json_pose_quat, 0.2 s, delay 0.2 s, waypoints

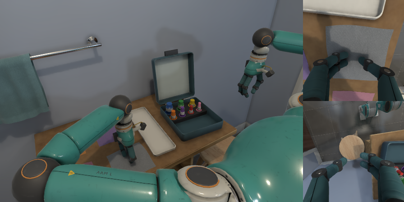R 351 -333 141, 0 1 -100, 17 98 1, 31, tips 0 -24 146, 12 23 147, -12 23 146. L 455 232 16, 1 0 -100, -99 11 -1, 24, tips 0 20 144, 12 -20 145, -12 -21 145. Camera -40 427 593, 71 -45 -54, -56 -83 -5
{"right": {"position": [0.351, -0.333, 0.141], "rotation": [0.001, -0.088, -0.996, -0.003], "gripper": 0.031, "thumb": [0.000, -0.024, 0.146], "index": [0.012, 0.023, 0.147], "middle": [-0.012, 0.023, 0.146]}, "left": {"position": [0.455, 0.232, 0.016], "rotation": [0.001, -0.668, 0.744, -0.004], "gripper": 0.024, "thumb": [0.000, 0.020, 0.144], "index": [0.012, -0.020, 0.145], "middle": [-0.012, -0.021, 0.145]}}

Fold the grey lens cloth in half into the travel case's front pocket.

{"right": {"position": [0.351, -0.333, 0.140], "thumb": [0.000, -0.025, 0.146], "index": [0.012, 0.023, 0.146], "middle": [-0.012, 0.024, 0.146]}, "left": {"position": [0.455, 0.232, 0.013], "rotation": [0.002, -0.668, 0.744, 0.005], "gripper": 0.000, "thumb": [0.000, 0.004, 0.139], "index": [0.012, -0.009, 0.142], "middle": [-0.012, -0.009, 0.142]}}
